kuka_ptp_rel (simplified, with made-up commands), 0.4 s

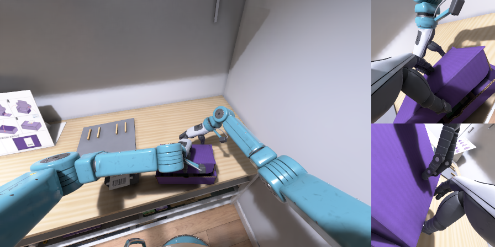R joints 49 6 -35 55 65 -74 -68, 527 -32 867, 1 8 -100, 5 100 8, 75, tips 14 2 124, 21 91 125, 4 92 125. L joints 56 20 -82 112 16 -85 79, 421 -6 918, 2 -8 -100, -99 15 -4, 86, tips 15 6 124, 21 -95 126, 4 -96 125. Torso joints 371. Base. Head 0 46. Camera 127 0 1428, 70 0 -72, 0 -100 0

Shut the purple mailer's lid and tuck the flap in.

R: PTP_REL {A1 -0.10, A2 0.06, A3 -0.01, A4 0.23, A5 -0.03, A6 -0.01, A7 0.10}
R: GRIP(81.8)
R: SET_thumb({thumb_x 0.7, thumb_y -3.6, thumb_z 0.0})
R: SET_index({index_x 1.0, index_y 3.9, index_z 0.7})
R: SET_middle({middle_x 0.0, middle_y 1.4, middle_z 0.0})
L: PTP_REL {A1 -4.53, A2 -0.13, A3 -5.51, A4 3.62, A5 -15.64, A6 -3.06, A7 5.05}
L: GRIP(86.8)
L: SET_thumb({thumb_x 0.9, thumb_y 10.8, thumb_z -0.7})
L: SET_index({index_x 0.0, index_y -4.0, index_z -0.2})
L: SET_middle({middle_x -0.1, middle_y -4.1, middle_z 0.0})
